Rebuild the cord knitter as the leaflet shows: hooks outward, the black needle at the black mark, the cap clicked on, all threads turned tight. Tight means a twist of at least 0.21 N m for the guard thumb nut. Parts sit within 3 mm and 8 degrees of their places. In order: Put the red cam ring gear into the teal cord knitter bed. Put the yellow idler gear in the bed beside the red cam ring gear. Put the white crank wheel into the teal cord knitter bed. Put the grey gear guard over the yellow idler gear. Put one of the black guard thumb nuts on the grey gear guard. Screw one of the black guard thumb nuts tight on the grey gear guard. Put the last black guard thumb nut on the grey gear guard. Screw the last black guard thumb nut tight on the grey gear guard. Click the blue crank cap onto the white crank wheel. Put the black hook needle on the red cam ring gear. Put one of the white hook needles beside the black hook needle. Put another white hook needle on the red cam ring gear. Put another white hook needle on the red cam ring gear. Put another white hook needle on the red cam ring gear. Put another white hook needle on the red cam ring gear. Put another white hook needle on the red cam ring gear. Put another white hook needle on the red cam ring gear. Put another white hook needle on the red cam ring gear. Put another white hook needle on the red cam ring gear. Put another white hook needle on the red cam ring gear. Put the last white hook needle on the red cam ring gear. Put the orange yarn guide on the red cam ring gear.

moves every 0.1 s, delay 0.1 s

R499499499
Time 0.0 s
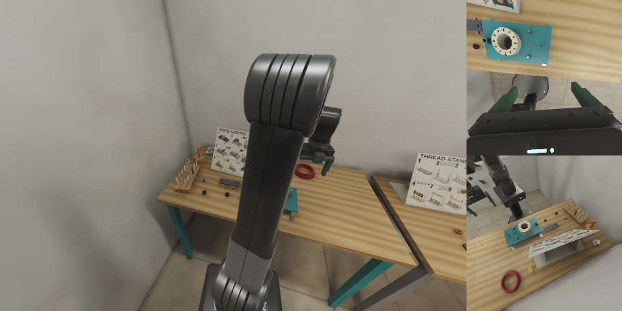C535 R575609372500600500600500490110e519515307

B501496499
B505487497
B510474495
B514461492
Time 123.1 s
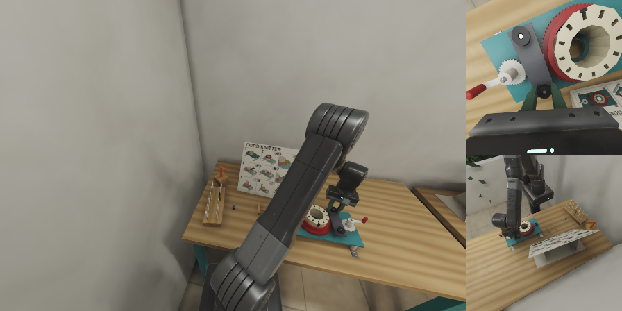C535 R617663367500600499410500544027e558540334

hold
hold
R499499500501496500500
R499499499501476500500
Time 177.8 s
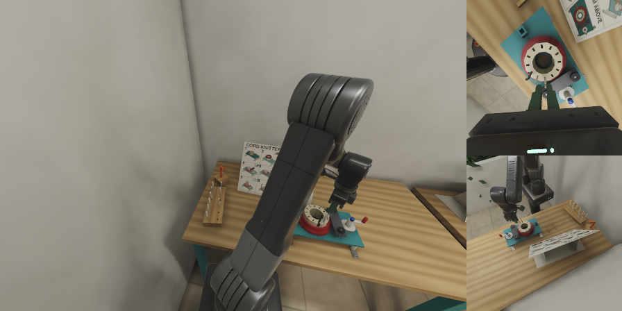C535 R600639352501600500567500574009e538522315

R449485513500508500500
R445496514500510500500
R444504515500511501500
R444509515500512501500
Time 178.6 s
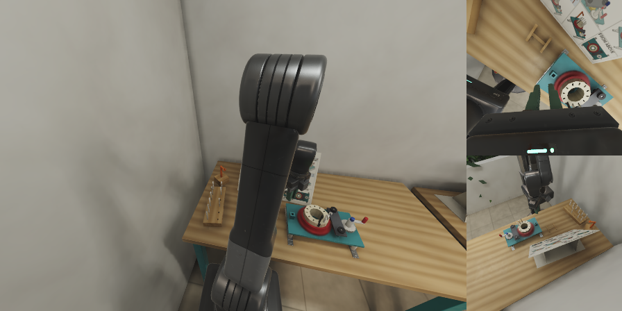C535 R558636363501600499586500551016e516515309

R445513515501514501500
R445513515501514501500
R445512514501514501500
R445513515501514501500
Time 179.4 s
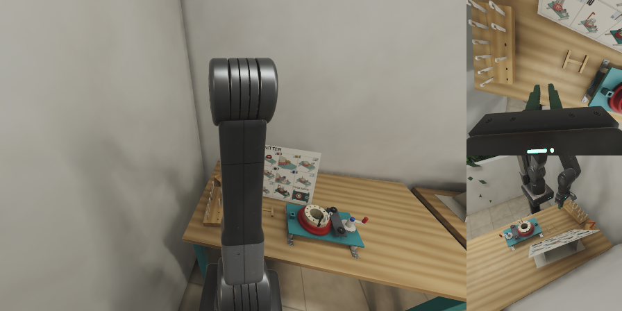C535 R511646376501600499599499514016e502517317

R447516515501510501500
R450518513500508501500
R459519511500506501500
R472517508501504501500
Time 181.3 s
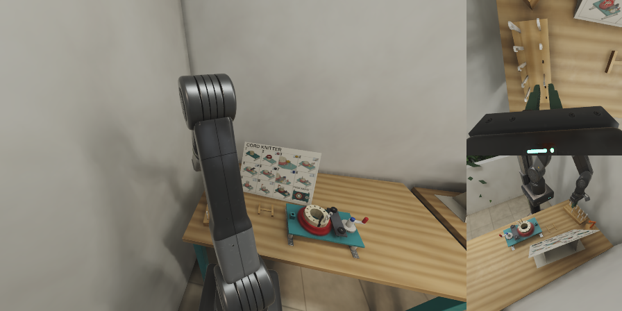C535 R482658384500600500600500495016e486524330

R501518499
R501515499
R501511499
R500508500
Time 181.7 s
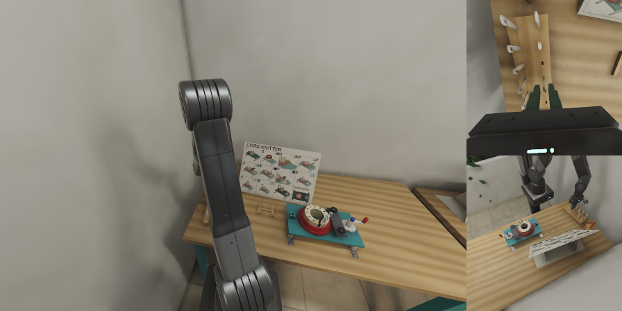C535 R482665384500600500600500495016e484528336

R500505499
R500504499
hold
hold
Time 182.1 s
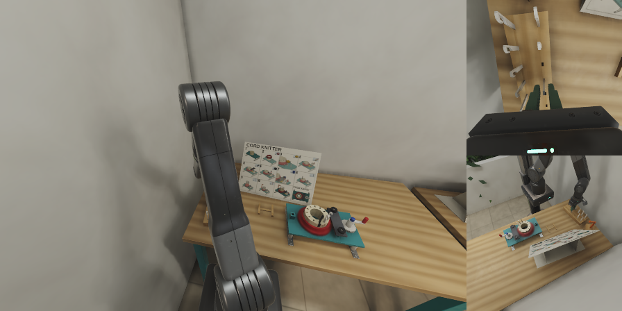C535 R482668384500600500600500495016e483529338

R501499499501500500484
hold
hold
hold
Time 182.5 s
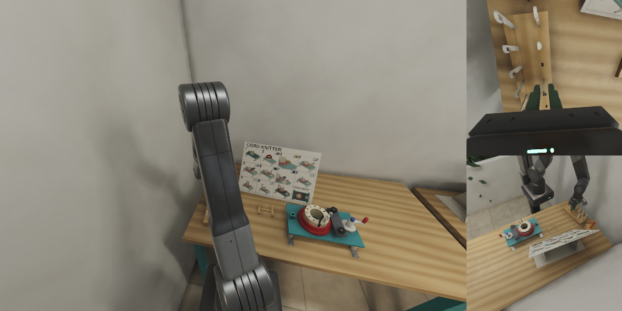C535 R482668384500600501600500495015e483529338

hold
hold
R501487499
R501474499500499500500
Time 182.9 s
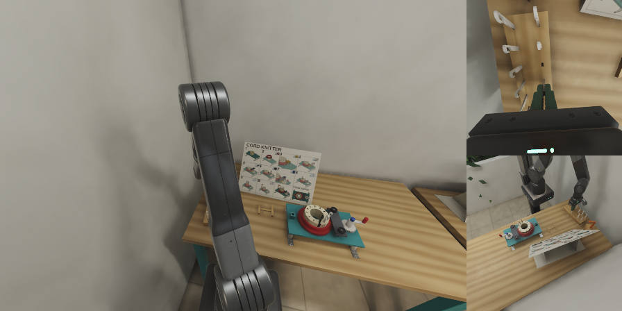C535 R482668384500600500600500495004e483529338

R506466498500498500500
R513464498500497500500
R528467498500494500500
R542472497500491500500
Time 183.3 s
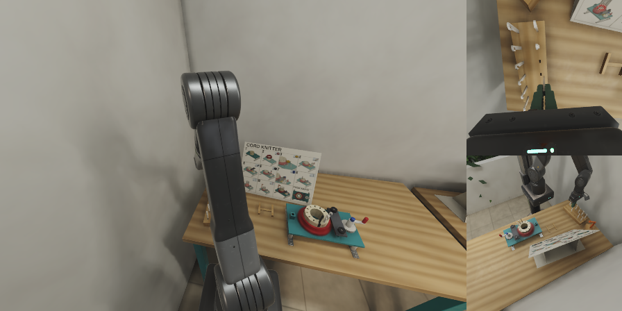C535 R486654384500600501600500499004e489523328

R551479496499488500500
R554484496500486499500
R555488496500484499500
R555489495500483499500
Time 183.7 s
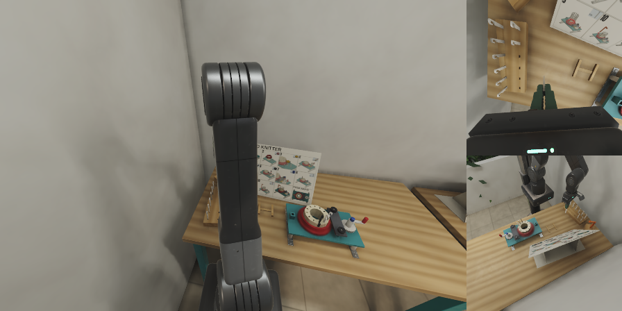C535 R507645383499600501598501518004e499519321

R555491496500481499500
R555491496500480499500
R556492496500480499500
R556492496500480499500
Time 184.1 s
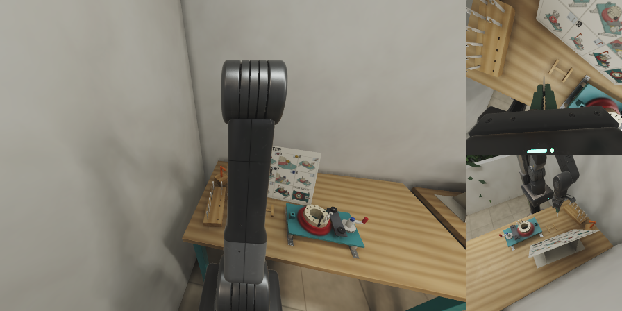C535 R530641381499600500590501544004e508518319

R555492496500479499500
R555491495500478499500
R555491493500479499500
R555492492500479499500
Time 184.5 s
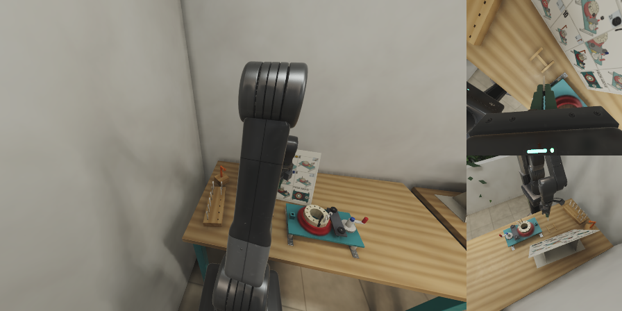C535 R553638379499600500572500569004e516518319

R554492490500480499500
R553492487500480499500
R552491482500481499500
R551491478500482499500
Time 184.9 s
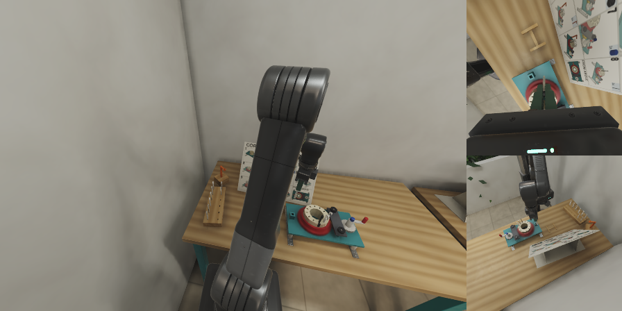C535 R576634375499600500549500587004e525520320

R548492473500484500500
R544495470500486500500
R540503469500488499500
R534512472500490499500
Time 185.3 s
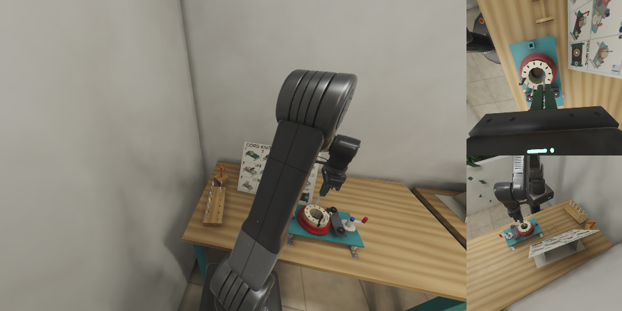C535 R596632363499600501528500596004e534521318

R521518481500493499500
R509518491
R502511497499499499500
hold
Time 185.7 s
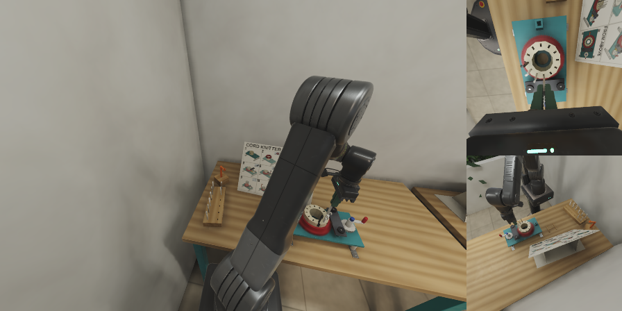C535 R604639357499600500520500598004e541524318

R499499500
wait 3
R498499500
R497499500
hold
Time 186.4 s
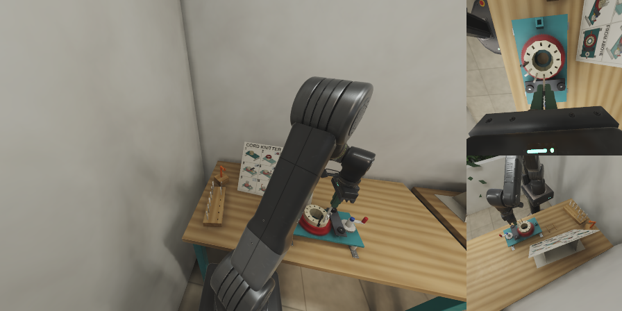C535 R605639357500600500520500598004e541524319

hold
hold
R499500499
R499502499
R499504499
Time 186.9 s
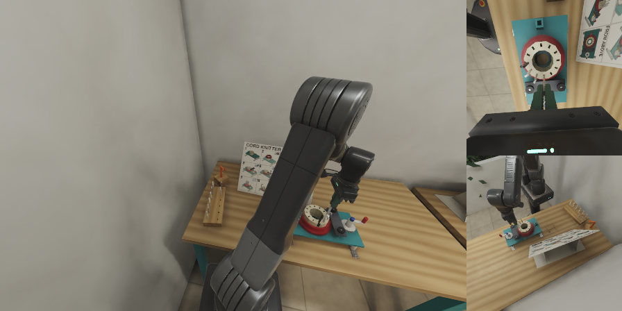C535 R604639357500600500520500598004e541524319

R499506500
R499509499
R499512499
R499513499
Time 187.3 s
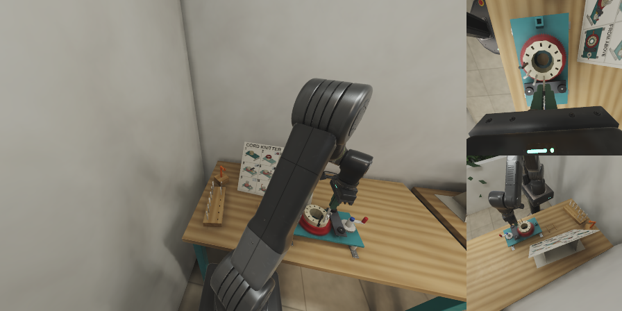C535 R604642357500600500520500598004e543525320

R498513500
R498513500
R499513500
R499509499
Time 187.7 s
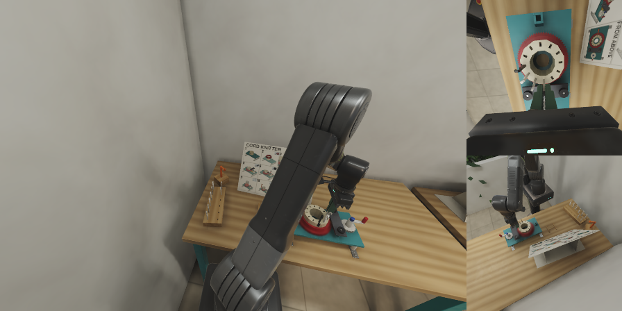C535 R604649357500600500520500598004e545527322

R499504499
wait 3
R499500499500500500510
R499500499500500500506
hold
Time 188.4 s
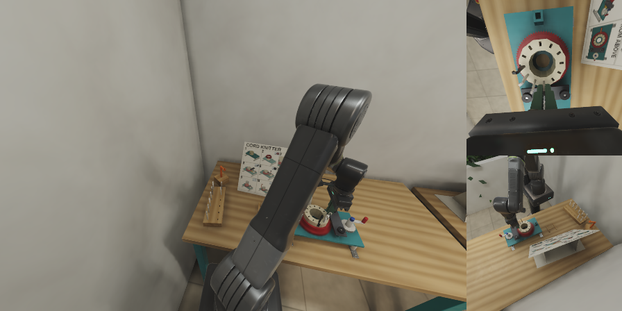C535 R604651357500600500520500598004e546528323

hold
hold
R499499500
R499492500
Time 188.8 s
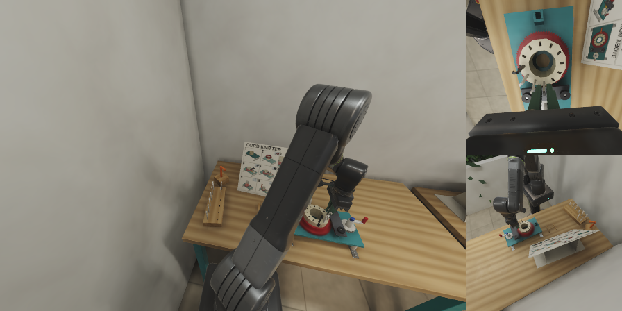C535 R604651357499600500520500598009e546528323

R499481500
R496469500501501500507
R491461502501502500500
R480462506500505500500
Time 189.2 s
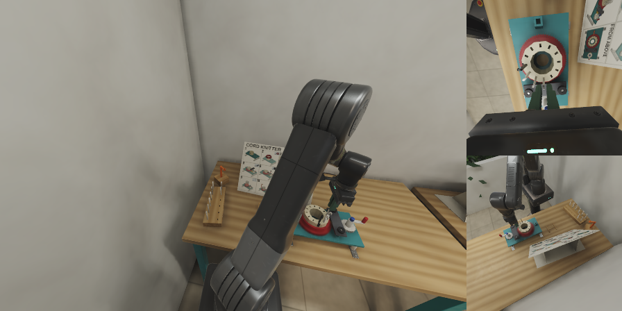C535 R603642357499600501521500598009e543526320

R465470513499508500500
R454482517500511500500
R449493519500514500500
R448502519500516501500
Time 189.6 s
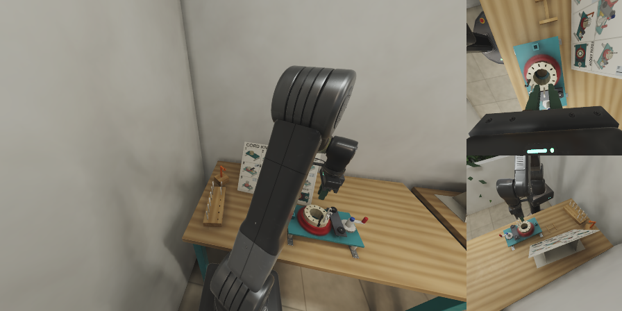C535 R588631363500600500533500594016e531520315

R448507520500517501500
R448509520500517500500
R448510520500518500500
R449511519501519501500
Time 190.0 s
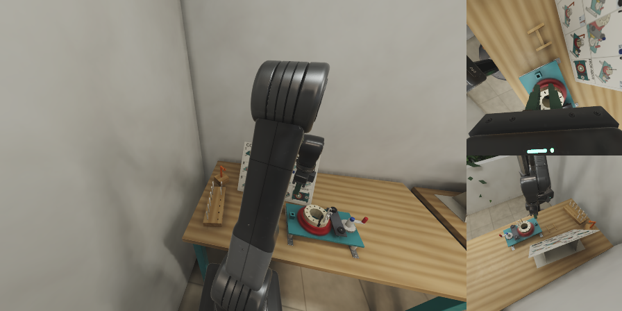C535 R567634371500600500556500583016e522518315

R449511519501520501500
R449511519500521500500
R449511520500521500500
R449511520500520501500
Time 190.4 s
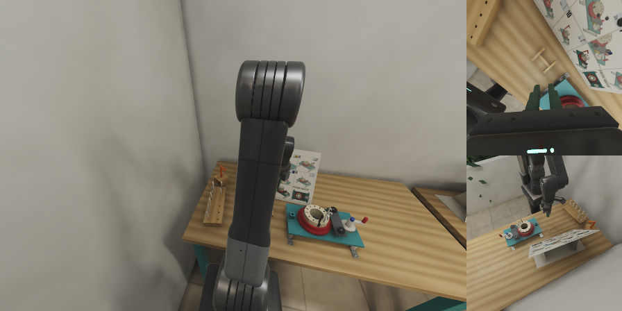C535 R545639380501600500578500563016e514518318

R449511519501520501500
R449511519501520501500
R449511519500520501500
R449511520500519501500
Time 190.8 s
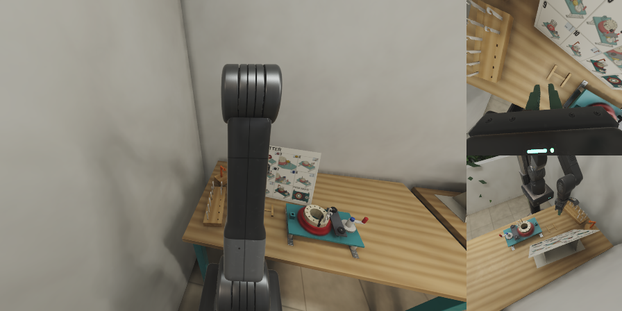C535 R524644388500600500593500537016e507519324

R449511520500518501500
R449512520500516501500
R450513519500515500500
R451515519501514500500
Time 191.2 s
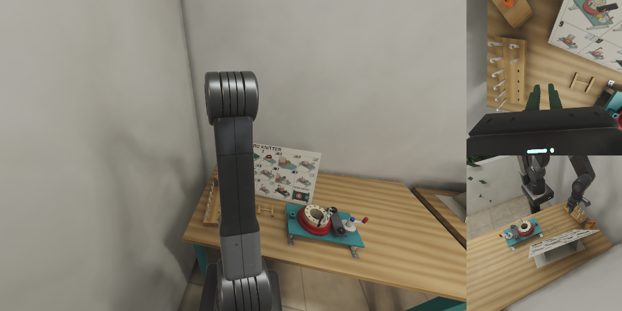C535 R502649396500600500599500513016e498523331

R454516518501512501500
R463516515500508501500
R476516510500505501500
R487512505501503501500
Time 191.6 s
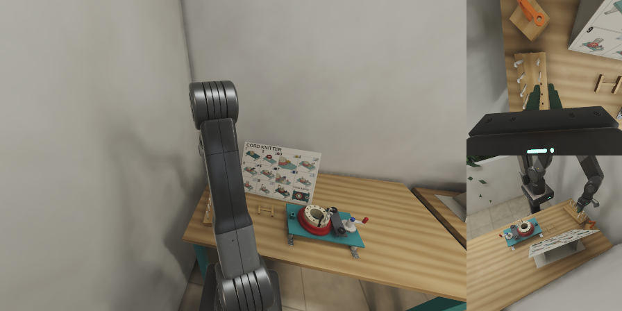C535 R484656403501600499600499498016e488529339

hold
R500500499
hold
hold
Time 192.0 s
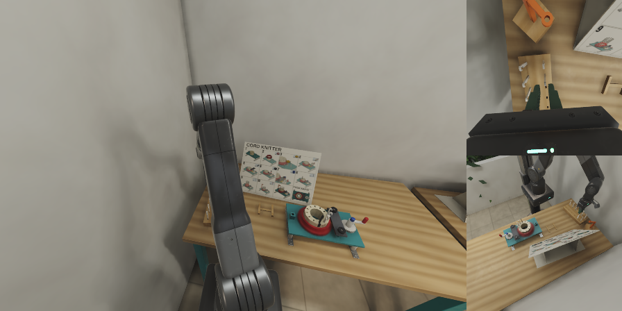C535 R482658404500600500600500496016e486531342

hold
hold
R502499499
hold
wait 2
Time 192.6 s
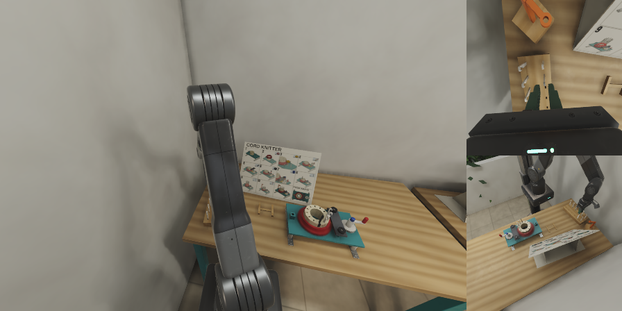C535 R483658404500600500600500496016e486531342

R501508498
R501517498
R501519499499500500500
R500516499
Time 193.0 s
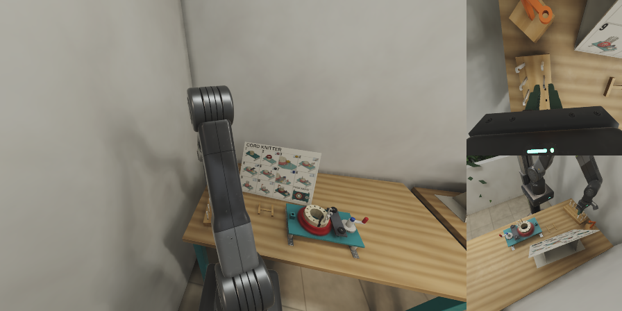C535 R483663404500600500600500496016e486532344

R500511499
R501508498
R501505499
R501504499
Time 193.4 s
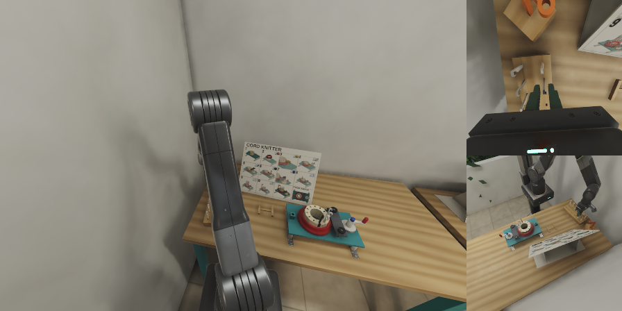C535 R483668404500600499600500496016e485535347

hold
hold
R500499499500500500484
hold
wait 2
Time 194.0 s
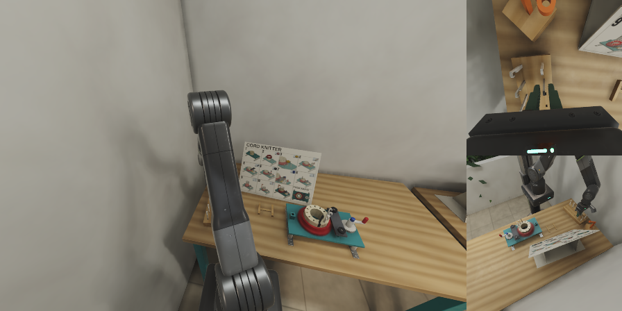C535 R483668404500600499600500496016e484536348

hold
hold
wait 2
R501487499
R502474499
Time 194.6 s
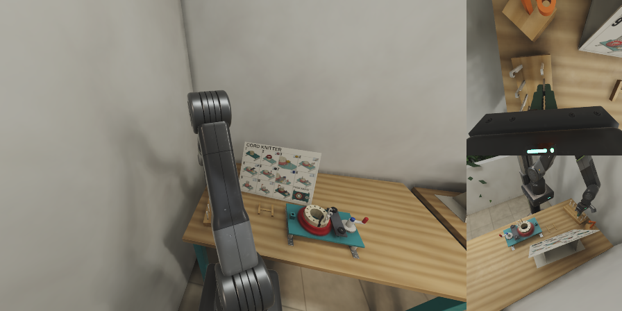C535 R483668404500600499600500496004e484536348

R506465498501498500500
R514463496500495500500
R529466494500491500500
R543473492500487500500
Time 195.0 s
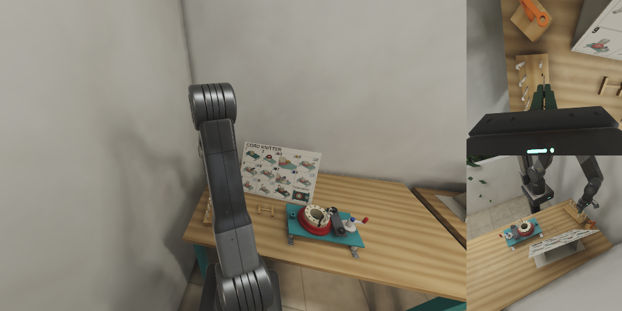C535 R485656403500600500600500499004e488529340

R551480490500484499500
R554484489500481499500
R555487489500478499500
R555489489500476500500
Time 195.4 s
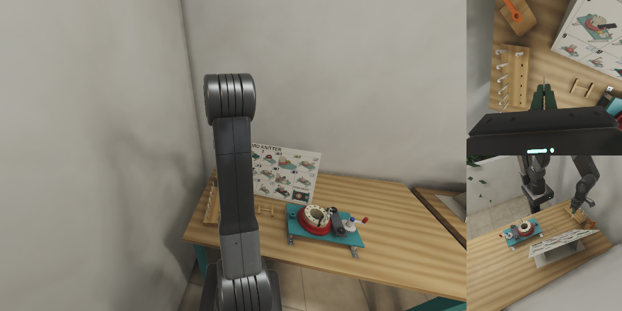C535 R505646400500600500598500522004e499524333

R555490489500475499500
R555491490500474499500
R555491490500473499500
R555491489500472499500
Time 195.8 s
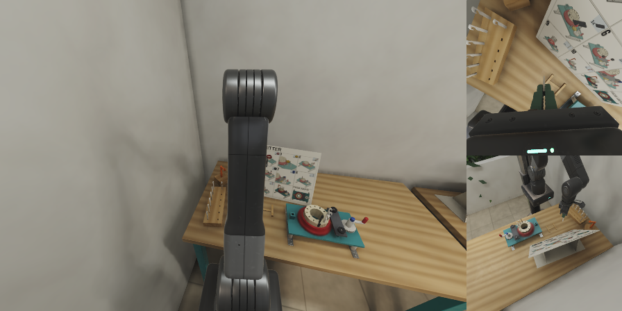C535 R529642396500600500583500556004e508522329

R555491488500471499500
R554491488500471499500
R554491487500471499500
R554491486500472499500
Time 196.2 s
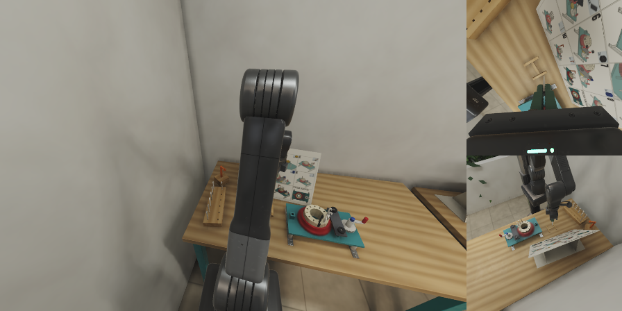C535 R552638391500600500553500585004e517522328

R553491483500473499500
R552491481500473499500
R550491476500474499500
R548491473500476499500
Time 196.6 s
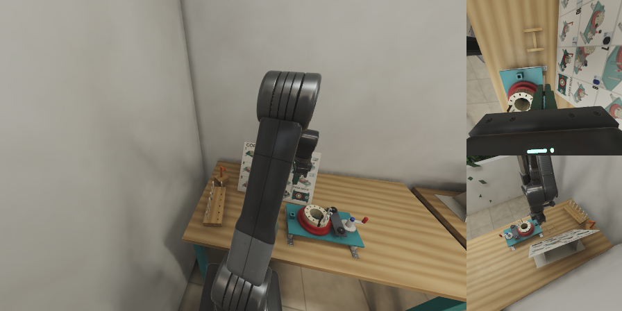C535 R572635386500600500520500598004e527523326

R544492468500478499500
R541494464500480500500
R537502464500483500500
R532511468499486499500
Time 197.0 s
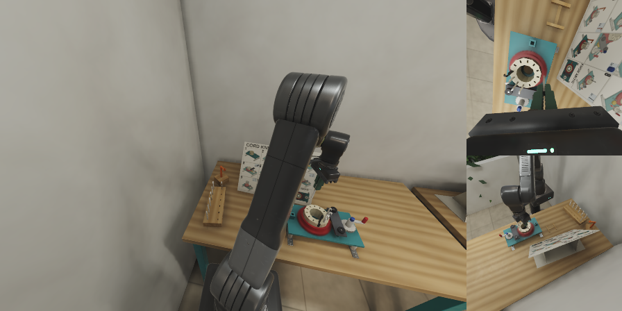C535 R594632372500600501483499598004e534523321

R521517479499490499500
R509518490500495499500
R501512496
hold
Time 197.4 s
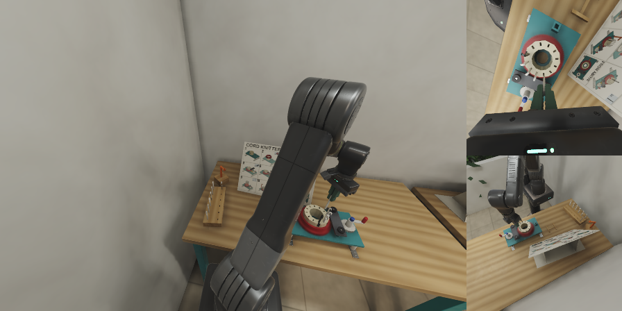C535 R604638363500600500468500595004e541525321

R499499499500500500500
hold
R499499500
R498500500
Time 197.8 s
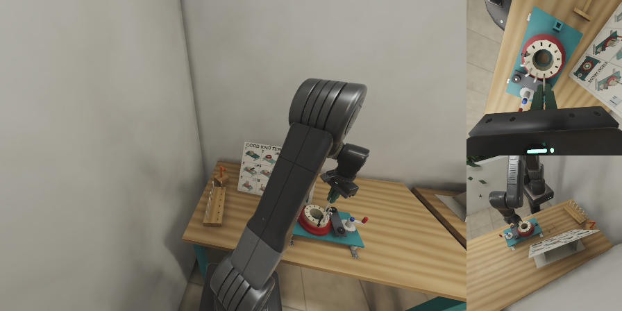C535 R604639362501600500468500595004e542525321

R498501500
R498504500
R498506500
R499509499
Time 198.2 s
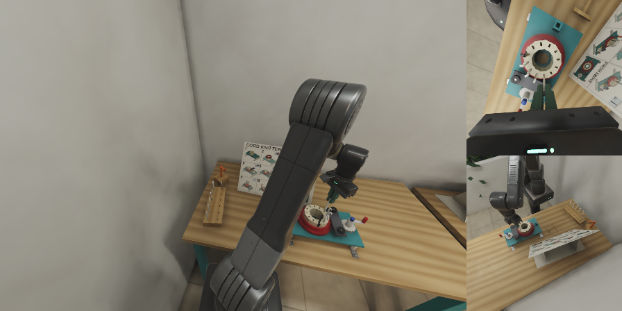C535 R604640363500600500468500595004e542526322

R499511499
R499513500
R499514500
R499513499
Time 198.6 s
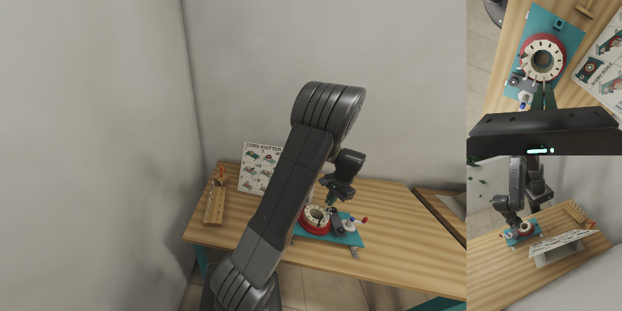C535 R604645363501600500468500595004e544527324

R499512499
R499509499
R499505500
hold
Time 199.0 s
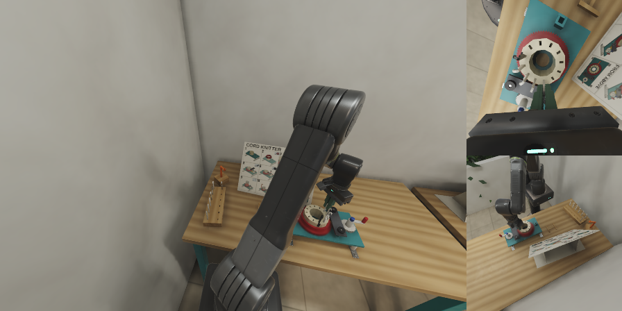C535 R604650362500600500468500595004e546529326

hold
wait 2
R498499499
R497499500
hold
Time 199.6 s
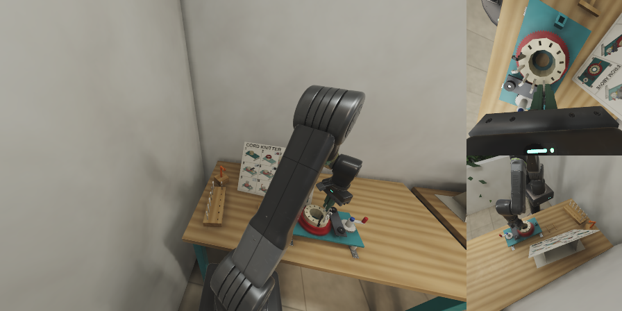C535 R604651363501600500468500595004e546529326

hold
hold
R498499500500500500510
R498499500500500500506
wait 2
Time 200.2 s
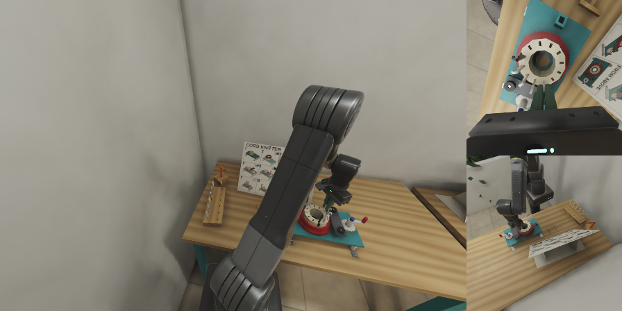C535 R604651363501600500468501595004e545529326

hold
hold
R499493499
R499481499
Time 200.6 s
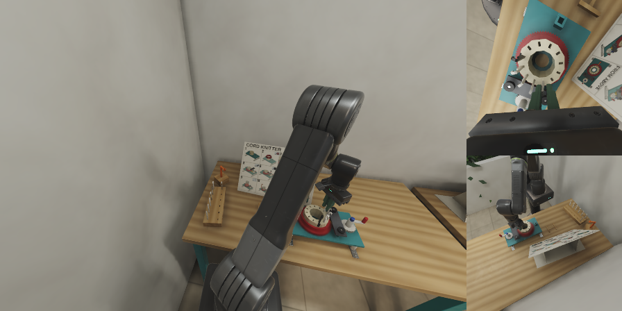C535 R604651363501600500468500595009e546529326

R496468500501499500507
R491461502500498500500
R480462507500495500500
R465471514500493500500
